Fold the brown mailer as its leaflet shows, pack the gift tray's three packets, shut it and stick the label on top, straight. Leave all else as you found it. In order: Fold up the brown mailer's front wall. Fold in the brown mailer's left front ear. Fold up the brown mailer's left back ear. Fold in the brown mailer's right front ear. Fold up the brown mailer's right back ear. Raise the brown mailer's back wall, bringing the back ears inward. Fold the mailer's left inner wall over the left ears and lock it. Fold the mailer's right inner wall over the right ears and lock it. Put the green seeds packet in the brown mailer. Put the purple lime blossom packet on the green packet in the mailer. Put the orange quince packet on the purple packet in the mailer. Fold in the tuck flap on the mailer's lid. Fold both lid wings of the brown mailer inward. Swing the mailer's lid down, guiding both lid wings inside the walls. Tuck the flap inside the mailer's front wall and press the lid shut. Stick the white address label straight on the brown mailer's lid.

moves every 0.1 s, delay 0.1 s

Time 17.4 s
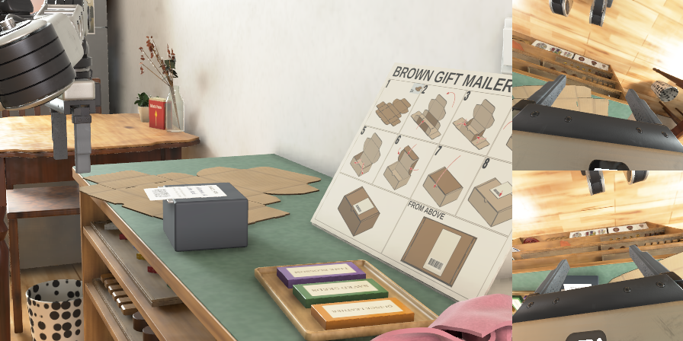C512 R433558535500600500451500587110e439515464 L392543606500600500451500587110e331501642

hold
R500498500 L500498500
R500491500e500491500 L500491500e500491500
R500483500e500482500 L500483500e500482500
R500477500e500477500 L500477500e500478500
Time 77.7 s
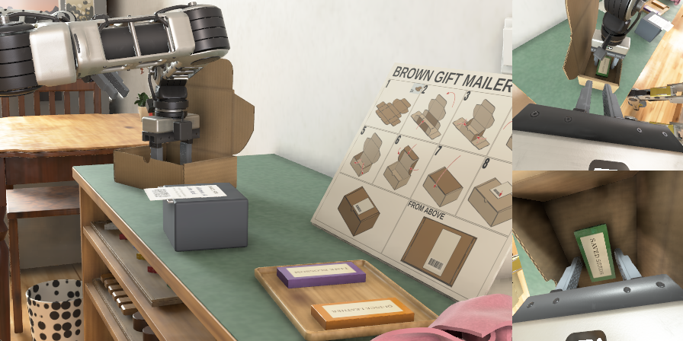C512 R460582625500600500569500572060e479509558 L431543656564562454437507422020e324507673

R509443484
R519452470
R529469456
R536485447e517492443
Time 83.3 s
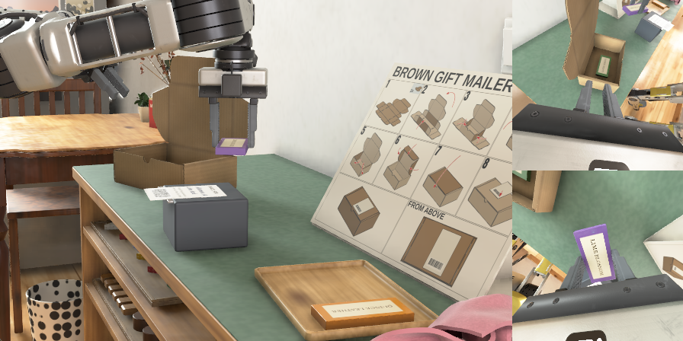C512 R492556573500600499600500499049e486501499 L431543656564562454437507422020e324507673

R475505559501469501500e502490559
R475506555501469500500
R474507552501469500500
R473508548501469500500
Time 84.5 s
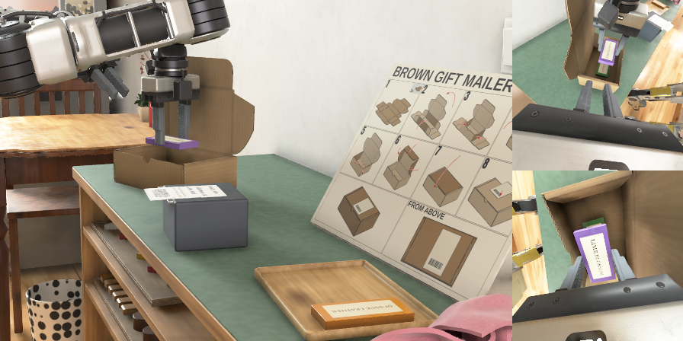C512 R461564625500600500569500572049e479501556 L431543656564562454437507422020e324507673

hold
hold
R501519500e500504502
R501537500e501514504
R501541500500499500500
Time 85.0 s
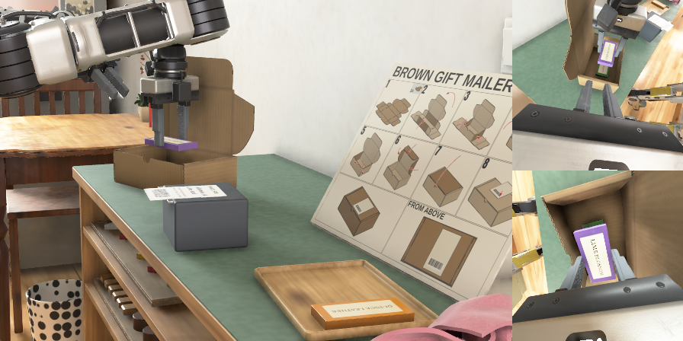C512 R460566625500600500569500572049e479502556 L431543656564562454437507422020e324507673

R501534500
R501520500
R500507500500500500511
hold
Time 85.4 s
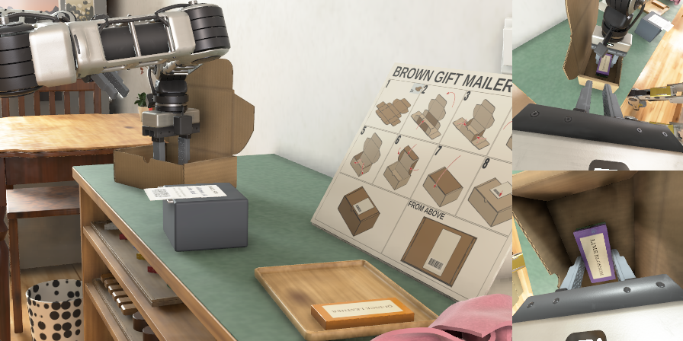C512 R461581625500600500569500573049e480509558 L431543656564562454437507422020e324507673

hold
hold
R500495500
R500472499
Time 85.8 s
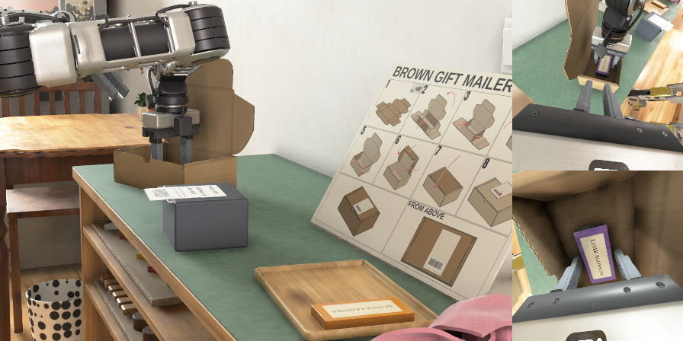C512 R461581625500600500569500573060e479509558 L431543656564562454437507422020e324507673

R502449495
R512447479
R523460463
R533476451
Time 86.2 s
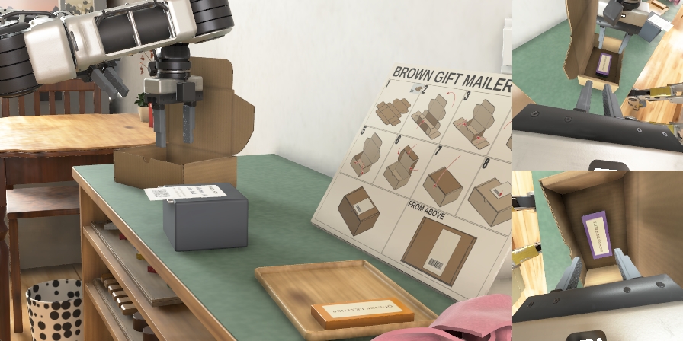C512 R464562619500600500569499573060e481501552 L431543656564562454437507422020e324507673

R538489445e517495440
R540495441e513500437
R540497439499501500500e508504436
R538498437499507500500
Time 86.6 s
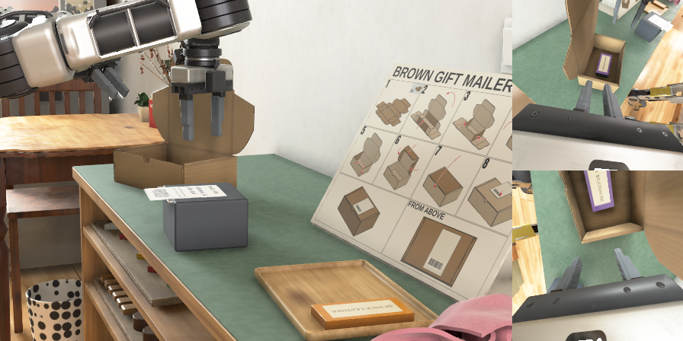C512 R480556595500600501569499573060e488498527 L431543656564562454437507422020e324507673

R535499435499514500500
R532499433499522500500
R529500432499528501500
R527501431499531500500
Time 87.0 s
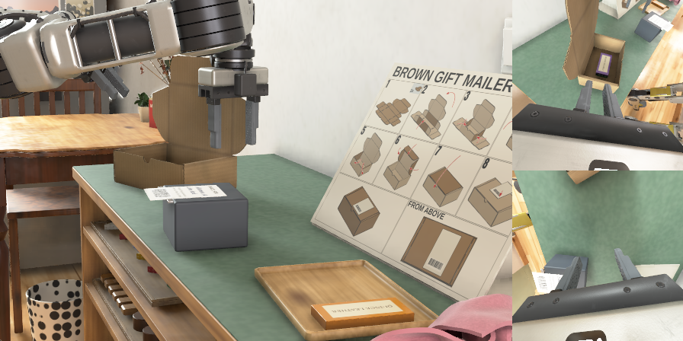C512 R494555567500600501585500553060e486503498 L431543656564562454437507422020e324507673

R526501431499532500500
R525501432499532500500
R525501433499531500500
R525502434499531500500
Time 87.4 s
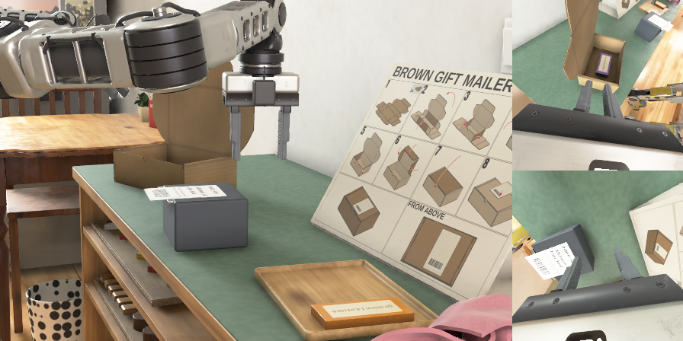C512 R505556537500600501600500509060e476512475 L431543656564562454437507422020e324507673

R525503435499532500500
R524506436499532500500e477517480
R522510438499532500500e480516483
R520514441499532500500e481515486
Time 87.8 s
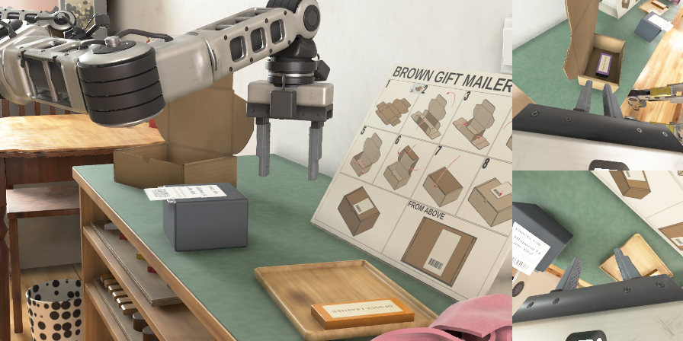C512 R515557510500600501593501463060e465520463 L431543656564562454437507422020e324507673

R519516443499532500500e484511489
R519516445499531500500e489508493
R518516447499531500500
R517516450499532499500
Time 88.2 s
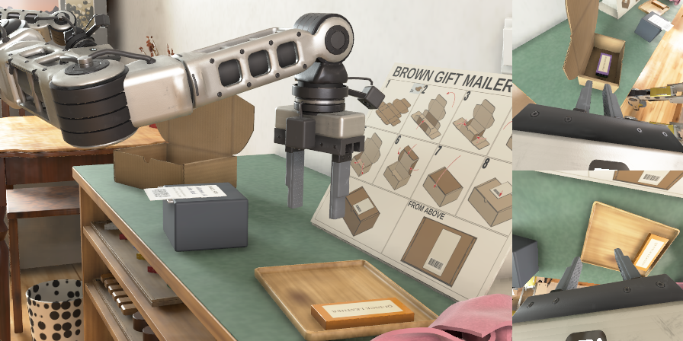C512 R523564486499600501566501425060e458525458 L431543656564562454437507422020e324507673

R516515453498531499500
R515514456499525500500
R514513459499518500500
R513512462499510500500e506498505
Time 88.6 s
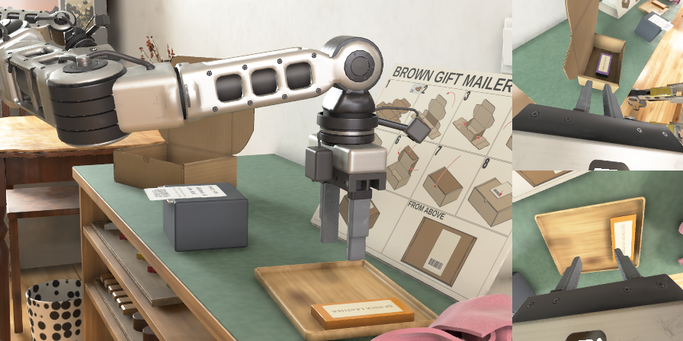C512 R529570466499600501531501405060e458525458 L431543656564562454437507422020e324507673

R511510467e508498506
R508506479
R504503490
R502501496499500499500
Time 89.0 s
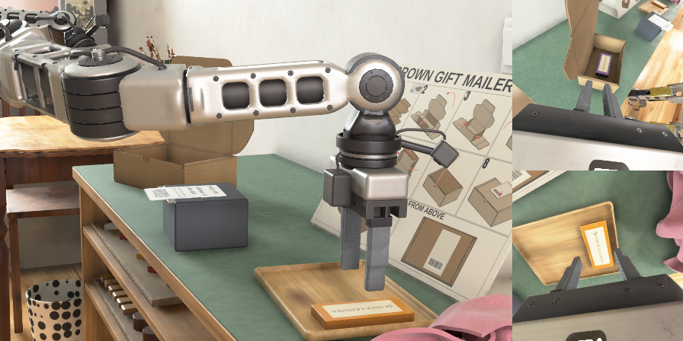C512 R532573455499600501526501403060e461524460 L431543656564562454437507422020e324507673

hold
R500500500
hold
R500502500
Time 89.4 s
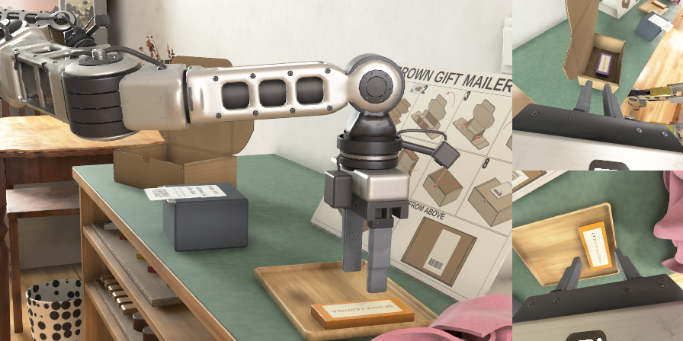C512 R533573454500600500526500403060e461524460 L431543656564562454437507422020e324507673

R500511501
R500521501
R499524501
R500520502
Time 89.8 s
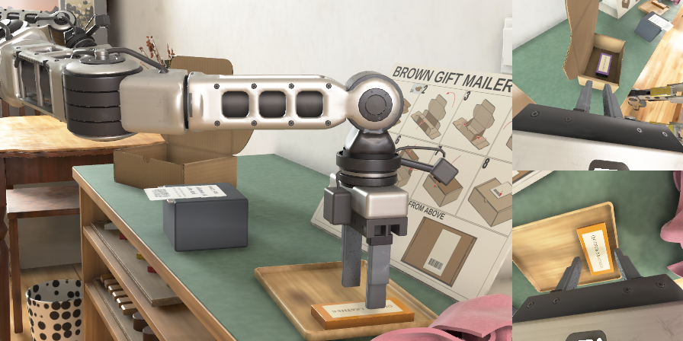C512 R533580454500600500526500403060e461524460 L431543656564562454437507422020e324507673

R500512501
R500504500500500500486
R500503500
hold
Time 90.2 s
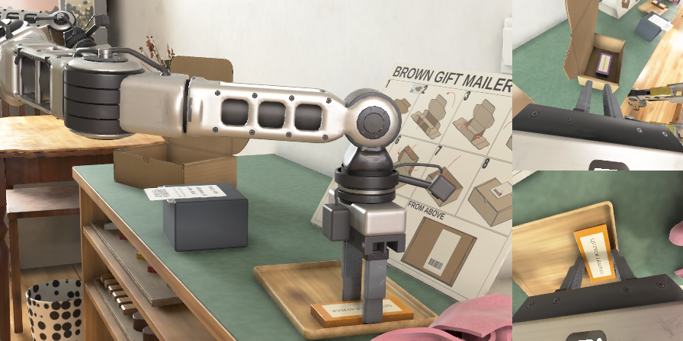C512 R533583455500600499526499403049e461524460 L430543656564562454437507422020e324507673

hold
R500499500
R500476500
R499450504
R493444520e499500499
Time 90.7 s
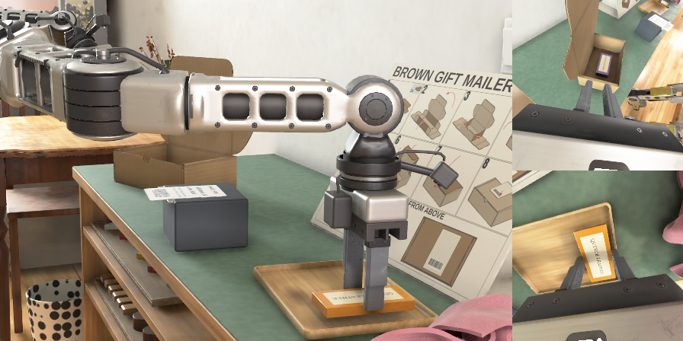C512 R533576455500600500526500403049e461524460 L431543656564562454437507422020e324507673

R487453537499499500500e497504498
R483470552500492500500e497505498
R479484562500484501500
R477492567500478501500
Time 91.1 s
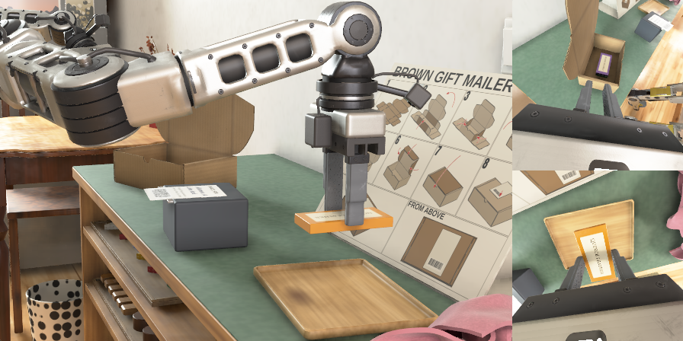C512 R527559473501600500534499406049e459525459 L431543656564562454437507422020e324507673

R476494569500474501500
R475495570501473501500
R475496571501473501500
R475497570501473501500
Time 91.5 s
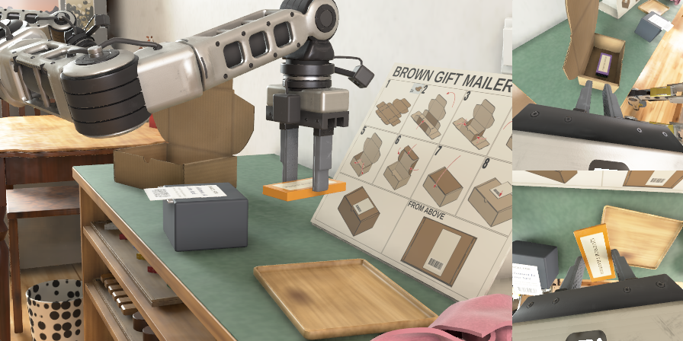C512 R517557502500600499566499425049e461522460 L431543656564562454437507422020e324507673

R475498570501473501500
R474499570501473500500
R473499569500472500500e526478533
R474499568500472500500e528476539
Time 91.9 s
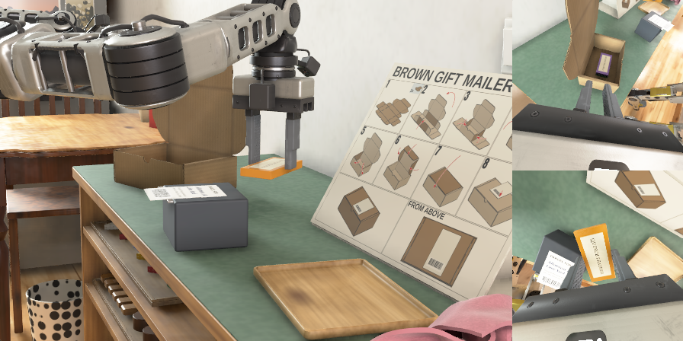C512 R507556532500600500590500457049e471516469 L431543656564562454437507422020e324507673

R475499567501473500500e526475544
R474501566501473501500
R475500565501473501500
R475501564501473500500
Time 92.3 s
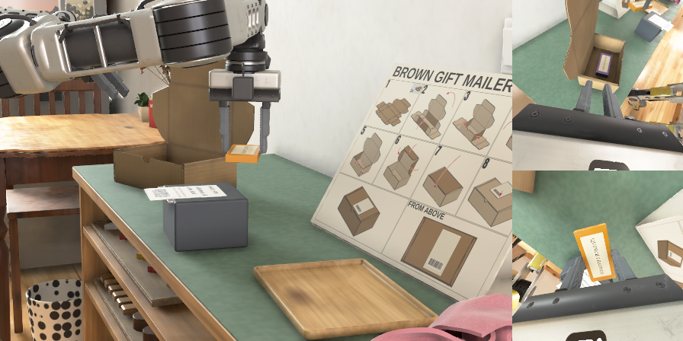C512 R497556561500600499600500496049e483506487 L431543656564562454437507422020e324507673

R475502562501473500500e511484558
R475503559500473500500e507489558
R475503557501473500500e503495557
R474506554501473500500e499498554
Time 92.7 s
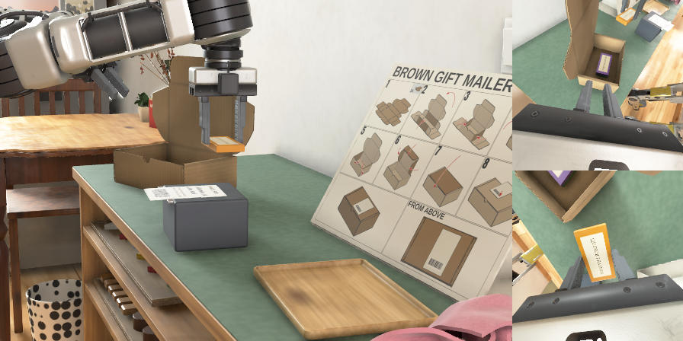C512 R486557587500600499593501536049e488500512 L431543656564562454437507422020e324507673

R474507551501473500500e495499552
R473507547501475500500
R472507542501480500500
R472507537500488500500
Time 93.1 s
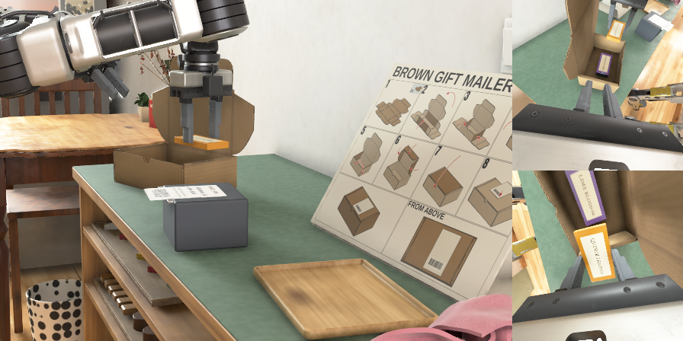C512 R475560608500600500574500568049e487499535 L431543656564562454437507422020e324507673

R472507533
R473506529
R476506525
R485504516501500500500
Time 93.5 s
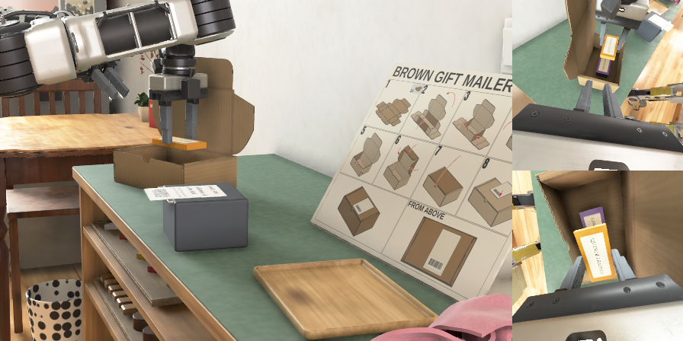C512 R463563622500600499569501572049e482501552 L431543656564562454437507422020e324507673

R493501507
hold
R499500500
hold
hold
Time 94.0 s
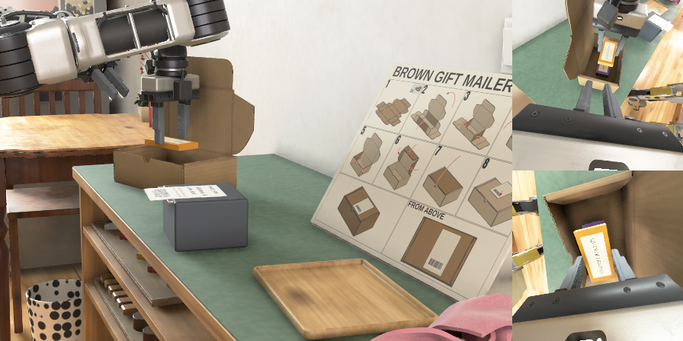C512 R460563625500600500569500572049e479502556 L431543656564562454437507422020e324507673

R501515500 L502496501485496504500
R501529501 L505492502471493508500
R501533501 L507491503466492509500e512505503
R501527500e500510503 L507490503465492509500
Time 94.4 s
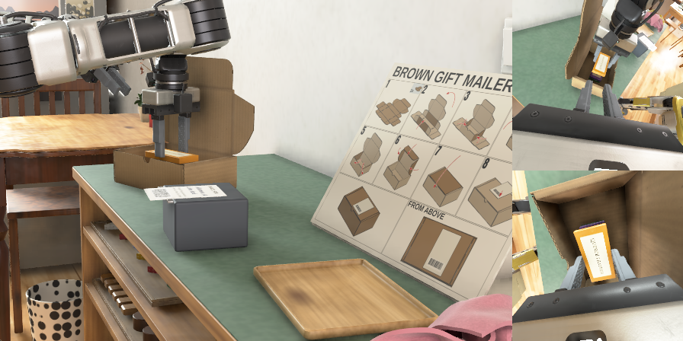C512 R461572626500600500569501573049e480505557 L432541657563553443443480420020e326508673

R500515499 L507489504465491509500
R500505500500500500510 L507490504466491509500
L507489505466492509500
R500497500 L508489506466492509500
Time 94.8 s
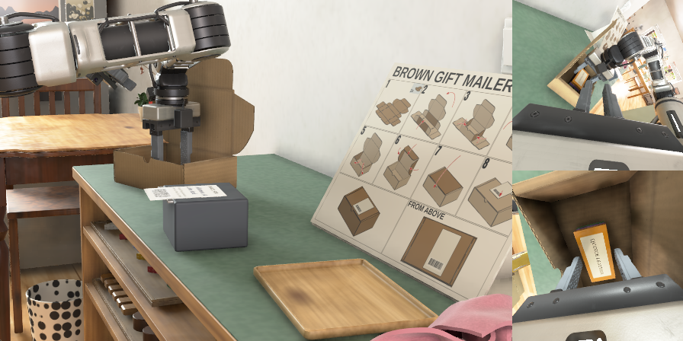C512 R461577626500600500569500572059e480508557 L435537659565528430460434436020e331512674

R500477499 L508489506466491509500
R502456497 L508489507466491510500
R509449489 L508491507468494515500
R519453480500500500497 L508493505471497520500
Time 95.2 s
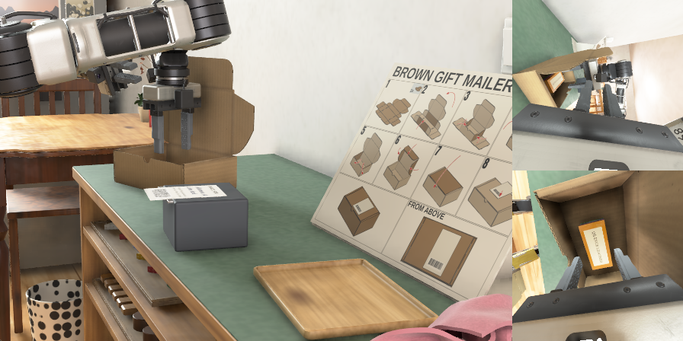C512 R461565625500600500569500573059e480503556 L439532662572503430479406475020e333517675

R529462472503500503500 L509494504473499523500
R534469468506500507482 L509495504473500525500e512487500
R536472467509500511500 L510496502473500525500e512485500
R535473469511500513484 L510496501474500525500
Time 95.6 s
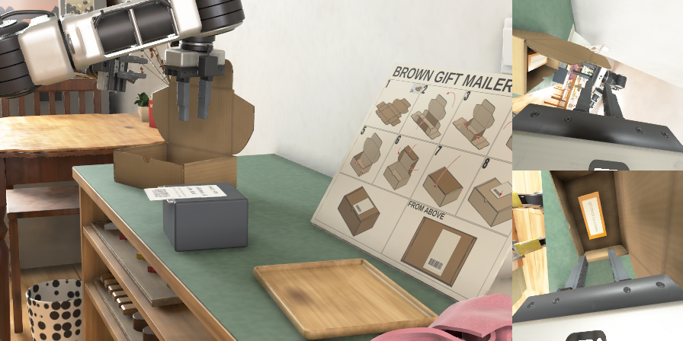C512 R474549612493600507569500572038e485497540 L443529663572500431515402516020e337514675

R536477476512500514500 L509498500474500525500
R539482485512500515500 L509499499473500525500
R539491500512500515500 L509499498473500525500
R537499513512500514500 L508500498473500525500
